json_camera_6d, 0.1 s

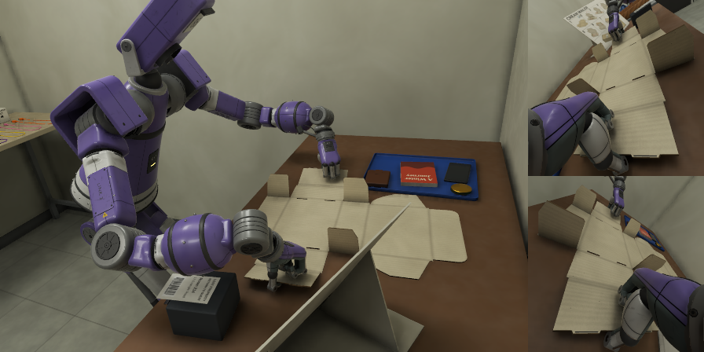R 52 245 885, 8 91 41, 69 -35 63, 8, tips 16 21 106, 21 42 64, 6 44 74, -10 40 67. L 218 15 1318, 11 88 46, -11 -45 89, 7, tips 16 -21 107, 20 -42 63, 7 -44 74, -10 -40 67. Base. Camera 611, -11 -90 -43
{"right": {"position": [0.052, 0.245, 0.885], "rotation": [-0.718, -0.231, 0.657, 0.691, -0.345, 0.635], "gripper": 0.008, "thumb": [0.016, 0.021, 0.106], "index": [0.021, 0.042, 0.064], "middle": [0.006, 0.044, 0.074], "ring": [-0.010, 0.040, 0.067]}, "left": {"position": [0.218, 0.015, 1.318], "rotation": [-0.988, 0.146, -0.051, -0.112, -0.450, 0.886], "gripper": 0.007, "thumb": [0.016, -0.021, 0.107], "index": [0.020, -0.042, 0.063], "middle": [0.007, -0.044, 0.074], "ring": [-0.010, -0.040, 0.067]}, "base": [0.000, 0.000, 0.000]}

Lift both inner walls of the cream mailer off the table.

{"right": {"position": [0.052, 0.231, 0.882], "rotation": [-0.718, -0.231, 0.657, 0.692, -0.346, 0.634], "gripper": 0.007, "thumb": [0.016, 0.021, 0.106], "index": [0.021, 0.042, 0.064], "middle": [0.006, 0.044, 0.074], "ring": [-0.010, 0.040, 0.066]}, "left": {"position": [0.215, 0.005, 1.309], "rotation": [-0.988, 0.146, -0.050, -0.112, -0.449, 0.887], "gripper": 0.006, "thumb": [0.016, -0.021, 0.106], "index": [0.020, -0.042, 0.063], "middle": [0.007, -0.044, 0.074], "ring": [-0.010, -0.041, 0.066]}, "base": [0.000, 0.000, 0.000]}
